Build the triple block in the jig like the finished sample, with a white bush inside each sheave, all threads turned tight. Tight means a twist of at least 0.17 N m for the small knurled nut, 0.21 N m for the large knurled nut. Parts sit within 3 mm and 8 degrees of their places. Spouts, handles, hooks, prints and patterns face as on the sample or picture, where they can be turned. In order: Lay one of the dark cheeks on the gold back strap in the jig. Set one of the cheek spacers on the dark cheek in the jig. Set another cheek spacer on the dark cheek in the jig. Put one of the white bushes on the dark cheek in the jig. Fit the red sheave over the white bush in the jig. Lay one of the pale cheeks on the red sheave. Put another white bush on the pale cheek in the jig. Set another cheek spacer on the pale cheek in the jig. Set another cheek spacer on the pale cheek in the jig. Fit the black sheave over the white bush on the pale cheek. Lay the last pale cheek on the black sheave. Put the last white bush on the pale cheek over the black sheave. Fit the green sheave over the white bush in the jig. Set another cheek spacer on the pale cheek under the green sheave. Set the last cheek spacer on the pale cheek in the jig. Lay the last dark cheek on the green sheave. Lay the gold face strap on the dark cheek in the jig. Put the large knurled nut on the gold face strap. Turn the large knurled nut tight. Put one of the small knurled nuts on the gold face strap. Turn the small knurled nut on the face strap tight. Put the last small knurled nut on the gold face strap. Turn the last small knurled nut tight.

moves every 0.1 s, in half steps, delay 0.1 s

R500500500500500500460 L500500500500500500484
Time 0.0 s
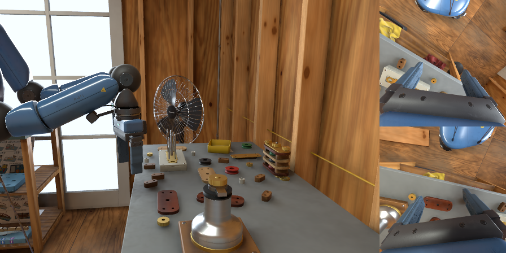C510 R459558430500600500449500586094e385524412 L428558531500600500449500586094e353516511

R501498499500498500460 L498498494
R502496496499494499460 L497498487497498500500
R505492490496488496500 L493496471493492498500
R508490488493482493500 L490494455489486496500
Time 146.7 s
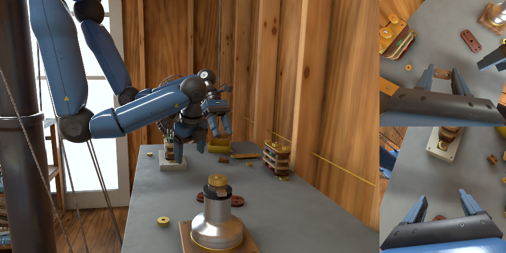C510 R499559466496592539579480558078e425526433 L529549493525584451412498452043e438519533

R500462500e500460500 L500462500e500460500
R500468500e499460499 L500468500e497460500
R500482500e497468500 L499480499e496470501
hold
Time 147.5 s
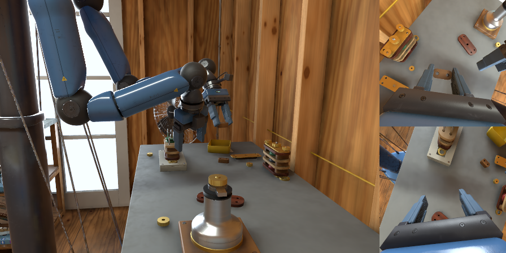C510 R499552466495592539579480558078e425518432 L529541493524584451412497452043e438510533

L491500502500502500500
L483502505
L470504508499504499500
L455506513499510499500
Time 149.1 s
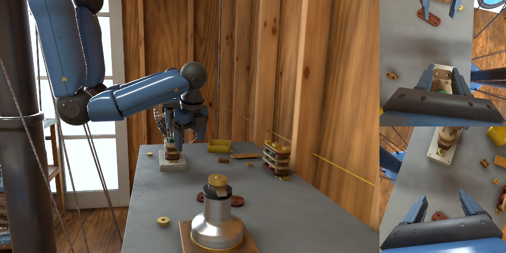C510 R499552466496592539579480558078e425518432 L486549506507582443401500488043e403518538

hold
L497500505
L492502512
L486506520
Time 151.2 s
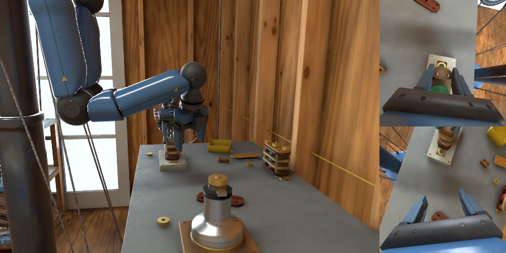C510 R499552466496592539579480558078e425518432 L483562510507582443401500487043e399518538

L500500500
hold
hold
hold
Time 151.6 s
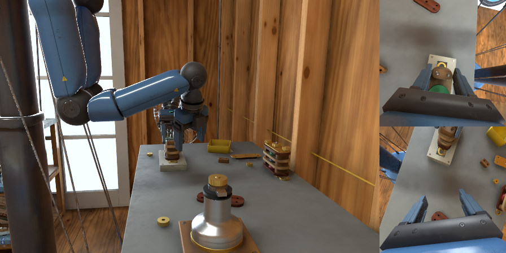C510 R499552466495592539579480558078e425518432 L483562510507582443401500487052e399518538

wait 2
L500492500
L500482500
L500466500
L501454501500498500490
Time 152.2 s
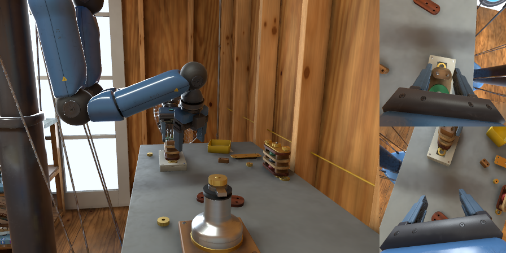C510 R499552466495592539579480558078e425518432 L483558510508582443401500487052e399518538

L513444502500496500500
L531442505500488500500
L566470511497470497500
L597502516493454495500
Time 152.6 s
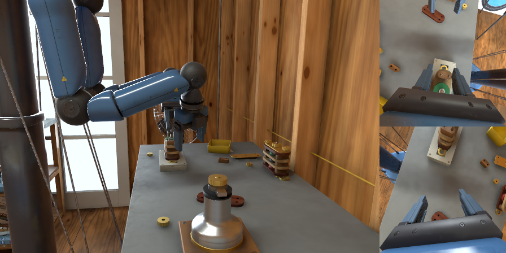C510 R499552466496592539579480558078e425518432 L488548511513582444402501479042e402518538

L601520517492446494500
L595528520493442493500
L588530518493440493500
L584532516493440493500
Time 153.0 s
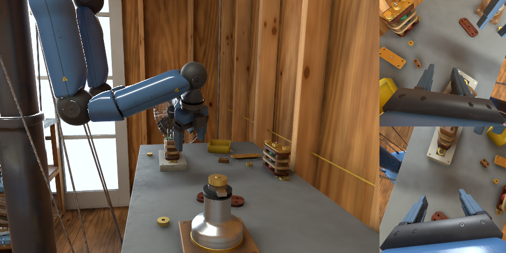C510 R499552466495592539579480558078e425518432 L510552515538578450419502442042e408518539

L583536518493440493500
L581542519493442493500
L573550519495448494500
L561556515496456496500
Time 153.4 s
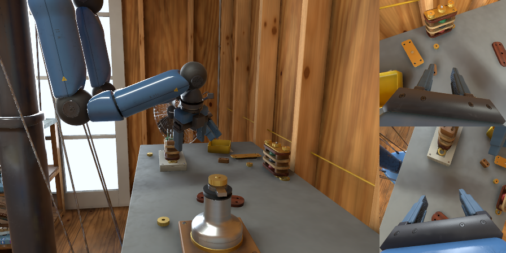C510 R499552466496592539579480558078e425518432 L528561519560573467451501413042e412517538

L542554511498466494500
L522548507499478496500
L508536503499488499500
L501522501
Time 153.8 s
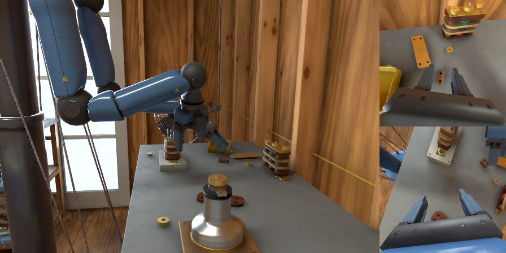C510 R499552466495592539579480558078e425518432 L536572521568571480471500404042e417517537

L500510500
hold
hold
hold
L499508501
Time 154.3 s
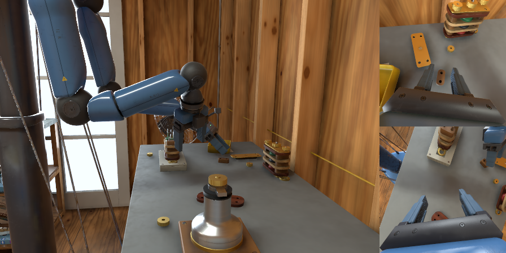C510 R499552466495592539579480558078e425518432 L536574521568571480472500404042e418517537

L499518501
L500528500
L500536500
L499532499
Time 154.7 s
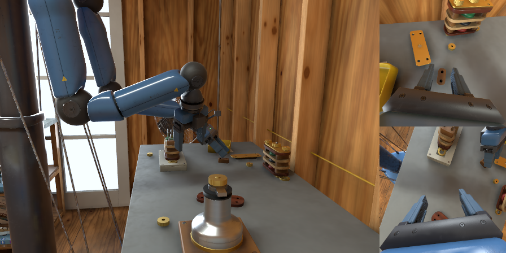C510 R499552466496592539579480558078e425518432 L536578521568571480472500404042e419516537

L497522500
L499510501
hold
hold
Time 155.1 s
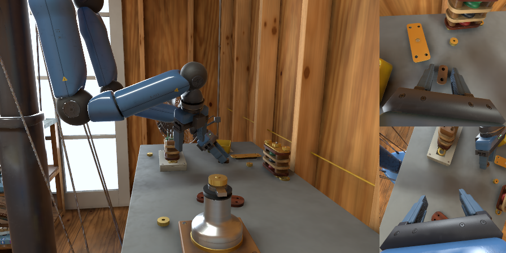C510 R499552466495592539579480558078e425518432 L536583521568571480472500404042e420516537

L500498500500500500469
hold
hold
hold
hold
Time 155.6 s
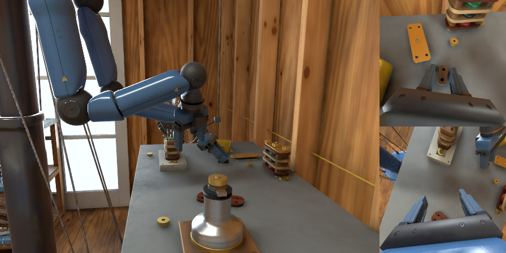C510 R499552466495592539579480558078e425518432 L536583521568571480472500404030e420516537

hold
hold
hold
L500492500
L499482499501500499500
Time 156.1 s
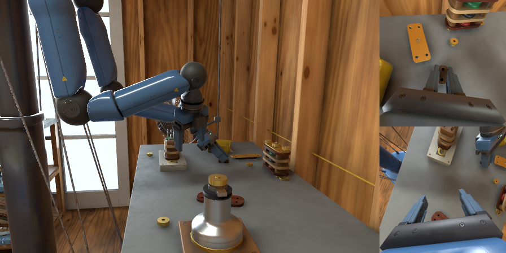C510 R499552466495592539579480558078e425518432 L536582521568571480472500404021e420516537

L499476499509508495500
L497474497517516493500
L495474494525524489500
L493472493531532486500
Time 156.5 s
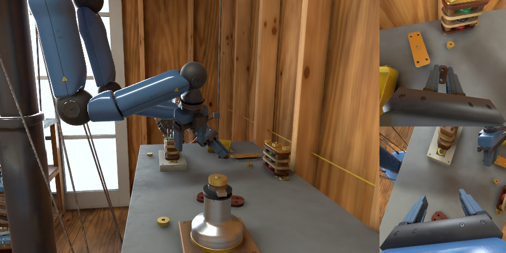C510 R499552466495592539579480558078e425518432 L536577521569570481465510407021e418517537

L491470492536538484500
L488472492542540484500
L486474491545542484500
L485476492545542484500
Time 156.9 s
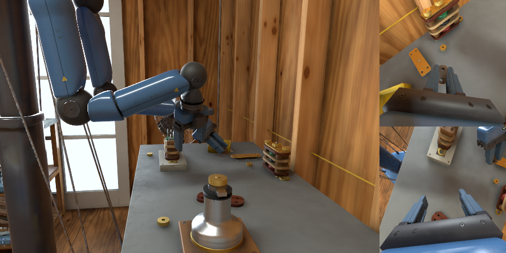C510 R499552466495592539579480558078e425518432 L533571519572567481441545433021e412517537

L485478492545542484500
L482482492545542484500
L481482493545540484500
L481484493546540486500
